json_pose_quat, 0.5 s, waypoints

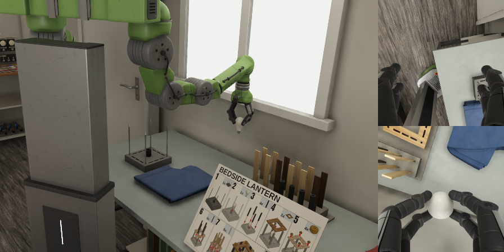R 573 -416 281, 0 0 -100, 13 99 0, 26, tips 19 -21 146, 18 20 146, -18 21 146, -18 -21 146. L 470 421 340, 0 -1 -100, 75 -66 0, 126, tips 18 74 147, 18 -74 147, -18 -74 147, -18 74 147. Base. Camera -1012 -714 826, 89 30 -34, 34 -94 4
{"right": {"position": [0.573, -0.416, 0.281], "rotation": [0.001, -0.065, -0.998, 0.000], "gripper": 0.026, "thumb": [0.019, -0.021, 0.146], "index": [0.018, 0.020, 0.146], "middle": [-0.018, 0.021, 0.146], "ring": [-0.018, -0.021, 0.146]}, "left": {"position": [0.470, 0.421, 0.340], "rotation": [0.002, 0.911, 0.413, -0.002], "gripper": 0.126, "thumb": [0.018, 0.074, 0.147], "index": [0.018, -0.074, 0.147], "middle": [-0.018, -0.074, 0.147], "ring": [-0.018, 0.074, 0.147]}, "base": [0.000, 0.000, 0.000]}

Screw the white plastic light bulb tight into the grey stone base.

{"right": {"position": [0.570, -0.357, 0.282], "rotation": [0.001, 0.194, -0.981, 0.000], "gripper": 0.010, "thumb": [0.019, -0.015, 0.144], "index": [0.018, 0.010, 0.143], "middle": [-0.018, 0.010, 0.143], "ring": [-0.018, -0.010, 0.143]}, "left": {"position": [0.470, 0.421, 0.339]}}
